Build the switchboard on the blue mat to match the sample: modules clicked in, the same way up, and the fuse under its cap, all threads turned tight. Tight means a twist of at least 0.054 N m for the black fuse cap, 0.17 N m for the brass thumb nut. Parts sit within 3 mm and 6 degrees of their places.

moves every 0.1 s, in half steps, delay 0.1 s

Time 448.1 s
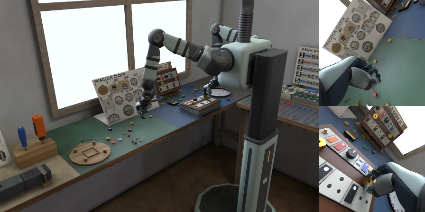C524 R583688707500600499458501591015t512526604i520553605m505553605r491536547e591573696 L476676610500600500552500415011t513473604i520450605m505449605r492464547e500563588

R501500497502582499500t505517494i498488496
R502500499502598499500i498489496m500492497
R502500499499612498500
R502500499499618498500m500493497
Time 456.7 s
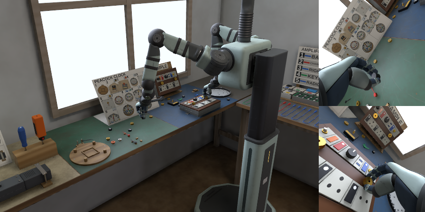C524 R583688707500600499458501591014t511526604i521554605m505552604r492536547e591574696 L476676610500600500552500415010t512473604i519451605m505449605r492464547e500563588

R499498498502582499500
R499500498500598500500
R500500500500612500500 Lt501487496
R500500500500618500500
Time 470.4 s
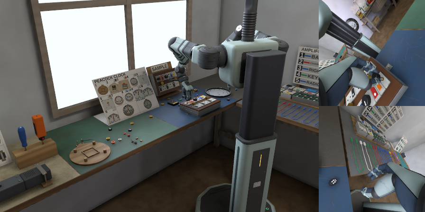C524 R629676713500600500597500477032t513517605i520562605m506561605r492534555e633575701 L545681686500600500445500583010t513473604i520451605m505449605r492464547e525587665

L502512499
L502516499
L502514499
L502508499
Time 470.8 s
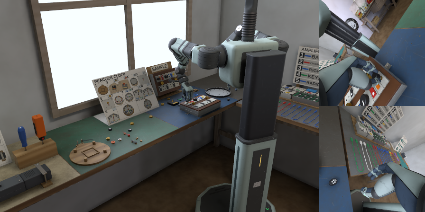C524 R629676713500600500597500477032t513517605i520562605m506561605r492534555e633575701 L545684687501600500445500584010t513473604i520451605m506449605r492464547e526589665

L501502497
hold
hold
hold
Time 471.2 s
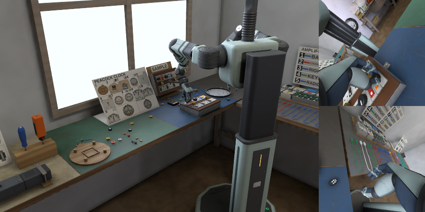C524 R629676714500600500597500477032t513517605i520562605m506561605r492534555e633575701 L545685687500600500445500584010t513473604i520451605m506449605r492464547e526589665

hold
hold
L501498497
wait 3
L502500496
L502502496
L502504496
L503504498t502486495i498506498
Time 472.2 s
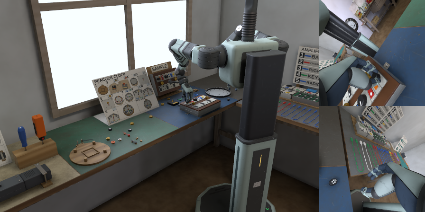C524 R629676713500600500597500477032t513517605i520562605m506561605r492534555e633575701 L545685686500600500445500584010t513473604i520451605m506449605r492464547e526590665

L503504498
L502504496501504502500
L501502497501532502500t502485495
L502500499500564500500
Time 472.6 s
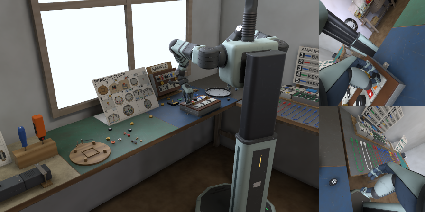C524 R628676713500600500597500477032t513517605i520562605m506561605r492534555e633575701 L545686686500600500459500591010t514473604i519451605m505449605r492464547e529589667

L503500501500590500500t502482494i499508497m499508497
L503500501500608500500t502480492i499509496m499509496
L503500498500618500500t501478491i498511496
L503500498500620500500m500510496
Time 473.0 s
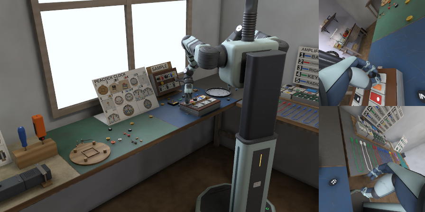C524 R629676714500600500597500477032t513517605i520562605m506561605r492534555e633575701 L545686687500600500525500597009t515472604i520450605m505449604r492464547e551584674

L503500498502620499500m500509496
L503500498502618499500e543478499
L502500496502618499500t499480492e502494499
L502500496500620500500e484496499
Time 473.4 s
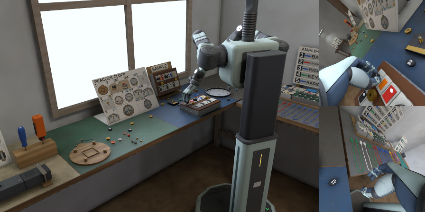C524 R629676713500600500597500477032t513517605i520562605m506561605r492534555e633575701 L545686687500600500590500543010t515472604i519450605m505449605r492464547e560578674

L502500496500620500500e482494498
L504500495502620499500t498481492i499510496e483490497
L504500495502620499500t498482493m500508497
L504500495501614497500
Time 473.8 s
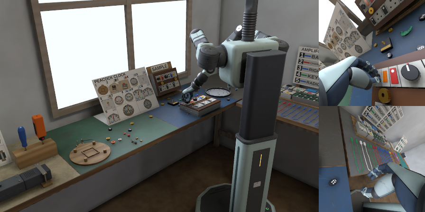C524 R629676714500600500597500477032t513517605i520562605m506561605r492534555e633575701 L545686687500600500591500458010t514472604i520450605m505449605r492464547e557576674

L504500495499596498500
L503500493502576499500
L503500493501568497500
L503500493499564498500
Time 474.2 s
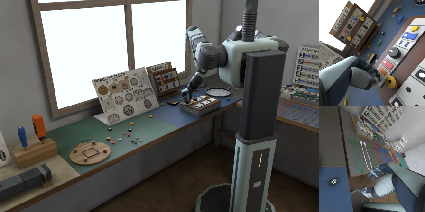C524 R629676714500600500597500477032t513517605i520562605m506561605r492534555e633575701 L546686687500600500550500414010t514472604i520450605m505448605r492464547e548572671

L503500493499562498500
L503500493501558497500
L501498494501558497500
L501498494501562497500t500482493m499511496
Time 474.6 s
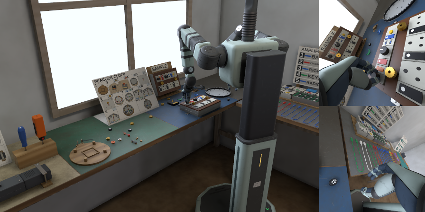C524 R629676714500600500597500477032t513517605i520562605m506561605r492534555e633575701 L546686686499600499509499400010t513472604i520450605m505448605r492464547e536569667

L501498494502576499500
L501498494502588499500
L499498496501598497500
L499498496501610497500
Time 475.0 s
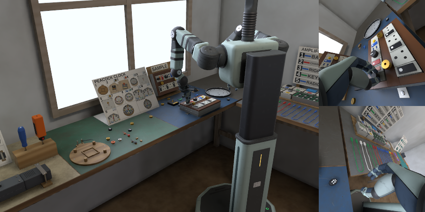C524 R628676713500600500597500477032t513517605i520562605m506561605r492534555e633575701 L545687686500600500442500419010t513472604i520450605m504448605r492464547e528572664

L501498497499618498500
L501498497500620500500
L501498497500620500500
L501498497500618500500
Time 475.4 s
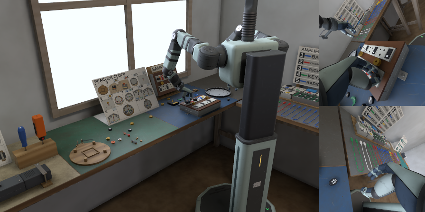C524 R628676714500600500597500477032t513517605i520562605m506561605r492534555e633575701 L545687686500600500402500482010t513472604i520451605m504449605r492464547e533577667

L501498497500616500500
L501498497500618500500
L501498497498618501500t500483493i499508497m501509495
L502498499498618501500t500486495i499507498m501508496
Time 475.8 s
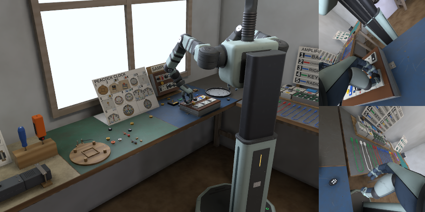C524 R628676714500600500597500477032t513517605i520562605m506561605r492534555e633575701 L545687686500600501423500564010t513472604i520451605m505449605r492464547e545585673

L502498499498608501500t500488496i499505498m500506497
L503498498500598500500t500487495m499507497
L503498498500568500500t500486495i499506498
L502496496500530500500t500483494i498507498m500508496
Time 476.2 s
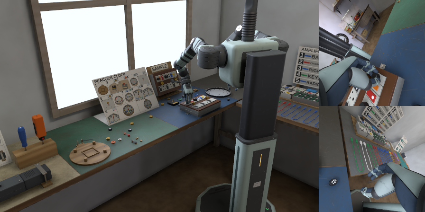C524 R629676714500600500597500477032t513517605i520562605m506561605r492534555e633575701 L545687687500600500482500598010t513473604i520451605m505449605r492464547e563590676

Lt501481493i498509497m500509496
Lt501479491i498510496m500510495
Lt501480492i499509497m500510496
Lt500490497i499504499m500505498
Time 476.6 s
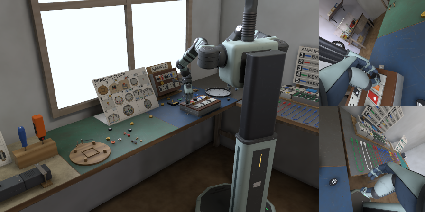C524 R628676714500600500597500477032t513517605i520562605m506561605r492534555e633575701 L545687687500600500484500599010t513473604i520451605m506449605r492464547e564590676

L502496496500500500500t500501500i500499500m499500500
Lm499499500
L501498497i500499500
Lt500500499i500499500m500499500
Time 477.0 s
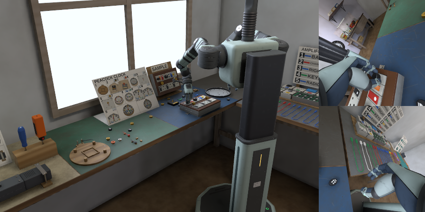C524 R629676714500600500597500477032t513517605i520562605m506561605r492534555e633575701 L545687687500600500485500599014t513475604i520449605m505447605r492464547e564590676

Lt500501500i500498500m500498500
Lt500505500i500494500m500495500r500500501
Lt500507500i500492500m500494500r500501504
Lt500505500r500501504
Lt500501500r500501505
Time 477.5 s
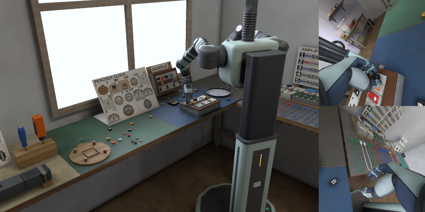C524 R629676714500600500597500477032t513517605i520562605m506561605r492534555e633575701 L545686687500600500484500599025t513480604i520443605m505442605r492465549e564590676

Lr500501504
Lr500501504
L501498497500480500500
L502500496500452500500
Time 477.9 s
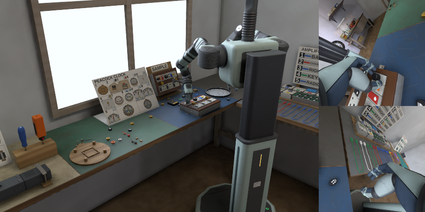C524 R629676714500600500597500477032t513517605i520562605m506561605r492534555e633575701 L545686687500600500483500599027t513480604i520441605m505441605r492466555e562590676

L499500496501424502500
L499498496501402502500
L501498494500390500500
L502498496502388499500
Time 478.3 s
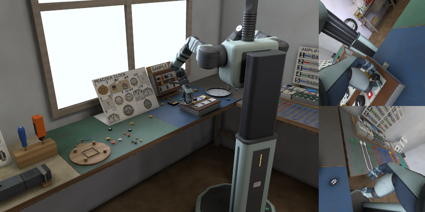C524 R628676714500600500597500477032t513517605i520562605m506561605r492534555e633575701 L545687686499600500423500563027t513480604i520441605m505441605r492466555e545585673

L502498496502388499500
L503496498500386500500
L505498497500388500500
L503498498500388500500
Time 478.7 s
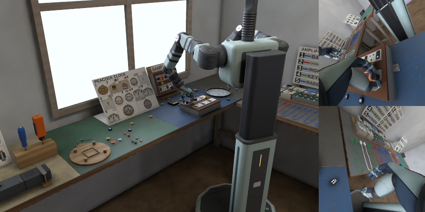C524 R628676713500600500597500477032t513517605i520562605m506561605r492534555e633575701 L545686686500600500401500485027t513480604i520441605m505441605r492466555e533577667

L503498498501388502500
L503498501501388502500
L503498501501388502500
L503498501500388500500
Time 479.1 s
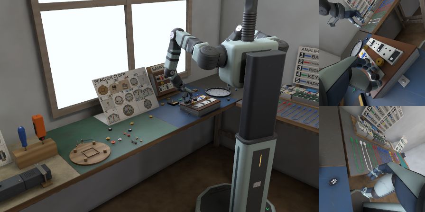C524 R628676713500600500597500477032t513517605i520562605m506561605r492534555e633575701 L545686686500600500436500423027t513480604i520441605m505441605r492466555e528572663

L503498501501400502500
L503498501499420503500
L503498501499434503500
L503500501500440500500
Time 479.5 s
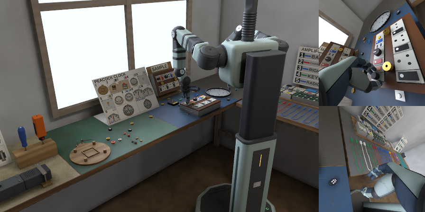C524 R628676713500600500597500477032t513517605i520562605m506561605r492534555e632575701 L546686686500600499498499400027t513480604i520441605m505441605r492466555e534570666

L502500499500440500500
L500500500501442502500
L500498500499442503500
L501498502499440503500
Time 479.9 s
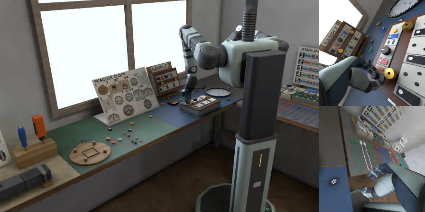C524 R629676713500600500597500477032t513517605i520562605m506561605r492534555e632575701 L546686686501600500539500408027t513480604i520441605m505441605r492466555e545571670

L501498502499430503500
L500498500499424503500t500499500i500502500m500501500
L499500498499448503500t500496500i500505500m500505500
L499500498501478502500t500492500
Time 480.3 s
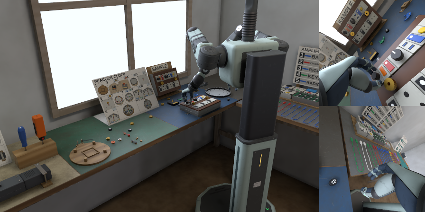C524 R629676714500600500597500477032t513517605i520562605m506561605r492534555e632575701 L546686687500600500578500437025t513480604i520442605m505441605r492466555e555575673

Lt500497500i500505500m500505500
Lt500497500i500505500m500505500
Lt499497500m500505500
Li500501500m501500500
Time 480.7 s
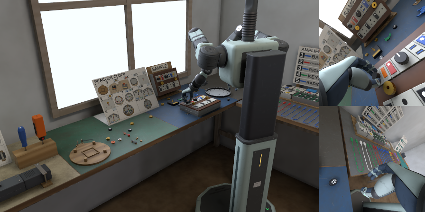C524 R629676714500600500597500477032t513517605i520562605m506561605r492534555e632575701 L546686687500600500581500441015t513475604i520448606m505447606r492466555e555575673

Lt500501500i500502499m500501499
Lt501492497i499506498m500506497r500500499
Lt502484495i498510497m499510496r500500497
L502500496500506500500t502479492i498512496m499512495
L502498496500530500500t502481492
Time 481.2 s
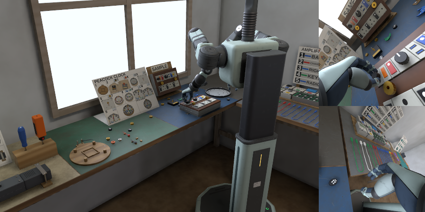C524 R629676714500600500597500477032t513517605i520562605m506561605r492534555e633575701 L546686687500600500580500440011t513472604i520450605m505448605r492466553e555575673

L502498496499556498500t501481492r500500498
L502498496499566498500i498512496r500500498
L502498496500562500500r500500498
L502498496502558499500
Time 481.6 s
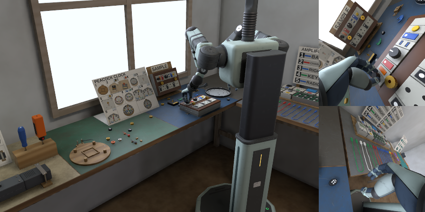C524 R628676714500600500597500477032t513517605i520562605m506561605r492534555e633575701 L546686686500600500547500412009t513471604i521450605m504449605r492466551e546572671

L502498496499558498500r500500498
L502498496499560498500
L502498496499560498500
L502498496502560499500m501512495r500499498
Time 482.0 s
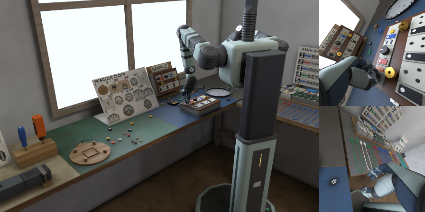C524 R628676714500600500597500477032t513517605i520562605m506561605r492534555e633575701 L546686686500600499512499401009t512471603i521450605m504448605r492466549e534570666

L502496496502568499500
L502496496499590498500
L502498496499608498500t503483493i497510496m500511495r500499499
L502496496501614497500t503483494
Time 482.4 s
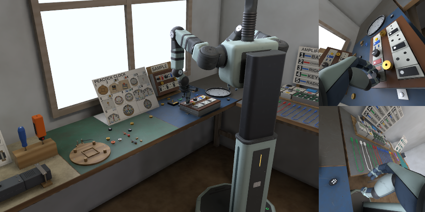C524 R628676714500600500597500477032t513517605i520562605m506561605r492534555e633575701 L545687686500600500456499410010t511472604i521451605m506448605r492465547e527572663

L501496494502614499500t504483494i497509496r500499500
L499496496500614500500m499510496
L499496496498612501500
L501496497498612501500t502481493
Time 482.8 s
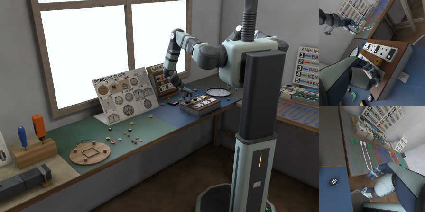C524 R628676714500600500597500477032t513517605i520562605m506561605r492534555e633575701 L545686686500600500404500472010t513473604i519450605m506449605r492464547e532577667

L501496497500614500500i499511496m499511495
L501496497500614500500t502480492
L501498497500612500500
L501498497500612500500t501482493i498510496m499510495
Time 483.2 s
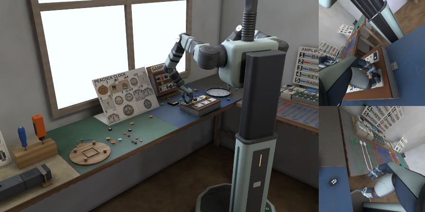C524 R628676714500600500597500477032t513517605i520562605m506561605r492534555e633575701 L545687687500600500415500553010t513472604i521451605m505449605r492464547e543584672

L501496497498608501500t500488496i498507498m500507497
L502496499498596501500m500507497
L502496499500574500500
L502496499500540500500
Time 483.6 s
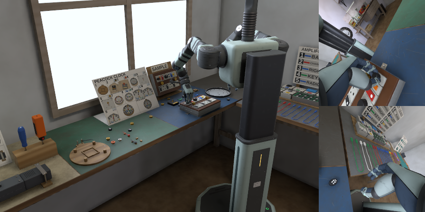C524 R629676714500600500597500477032t513517605i520562605m506561605r492534555e633575701 L545687687500600499474501597011t513473604i520450605m506449605r492464547e562589675

hold
hold
hold
hold
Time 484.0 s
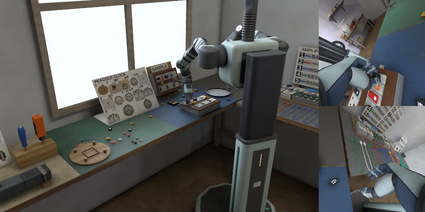C524 R628676714500600500597500477032t513517605i520562605m506561605r492534555e633575701 L545687687500600499485501599011t513473604i520450605m506449605r492464547e563590676

Lt500486496
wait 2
L501496497t500492497i499505498m500505498
Lt500499500i500501500m500501500
Lt500501500i500499500m500499500
hold
Lt500501500i500499500
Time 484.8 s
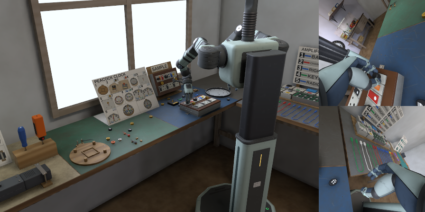C524 R629676714500600500597500477032t513517605i520562605m506561605r492534555e633575701 L545686687500600499484501599015t513475605i520448606m506447606r492464547e563589676

Lm500499500
Lt500504499i500496499m500496499
Lt500506499i500492499m500493499r500501503
Lt500505500i500493500r500502505
Lm500497500r500502506
L501498497502490499500i500499500r500501505
